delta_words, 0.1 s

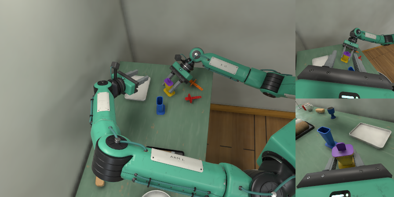R -15 1095 804, -71 51 -48, -56 -1 83, 45. L -126 902 733, 61 41 68, 75 -4 -65, 50. Camera 1140, -9 82 56, 99 11 0

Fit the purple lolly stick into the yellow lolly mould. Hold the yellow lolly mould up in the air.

R down 1 tipaway 0 open 35 L right 0
